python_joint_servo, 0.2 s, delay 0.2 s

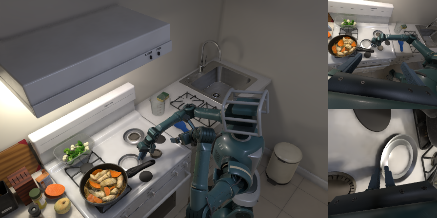R joints 77 18 -85 75 -110 60 -73, 602 -5 929, 36 31 -88, 66 58 48, 14. L joints 128 59 -55 111 -56 95 26, 298 176 1393, 49 -55 -68, -74 -67 0, 110. Torso joints 418. Base. Camera 168 1015 2270, 20 -74 -65, -97 -25 -1
right.servo_j([1.346, 0.319, -1.483, 1.302, -1.926, 1.051, -1.276])
right.gripper.move(0.014)
left.servo_j([2.241, 1.038, -0.963, 1.946, -0.976, 1.651, 0.458])
left.gripper.move(0.110)
torso.move(0.418)
base.move(0.000, 0.000, 0.000)

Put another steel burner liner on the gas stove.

right.servo_j([1.342, 0.315, -1.485, 1.292, -1.929, 1.043, -1.279])
right.gripper.move(0.000)
left.servo_j([2.241, 1.036, -0.964, 1.944, -0.977, 1.652, 0.457])
